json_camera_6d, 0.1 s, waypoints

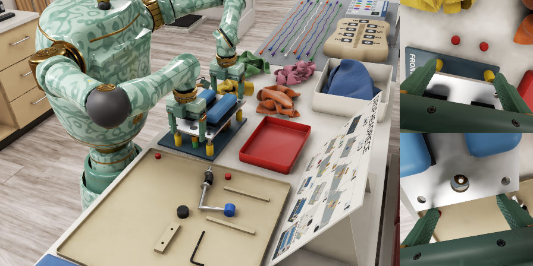R -37 0 1134, 4 84 54, 87 24 -43, 90. L 97 -139 1322, 6 79 61, 87 26 -42, 90. Base. Camera 737, -6 -82 -57
{"right": {"position": [-0.037, 0.000, 1.134], "rotation": [0.497, -0.488, 0.718, 0.867, 0.245, -0.434], "gripper": 0.090}, "left": {"position": [0.097, -0.139, 1.322], "rotation": [0.492, -0.557, 0.669, 0.868, 0.257, -0.425], "gripper": 0.090}, "base": [0.000, 0.000, 0.000]}

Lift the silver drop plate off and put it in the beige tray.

{"right": {"position": [-0.038, -0.019, 1.127], "rotation": [0.492, -0.513, 0.704, 0.869, 0.236, -0.435], "gripper": 0.090}, "left": {"position": [0.091, -0.150, 1.302], "rotation": [0.482, -0.537, 0.692, 0.874, 0.245, -0.419], "gripper": 0.090}, "base": [0.000, 0.000, 0.000]}
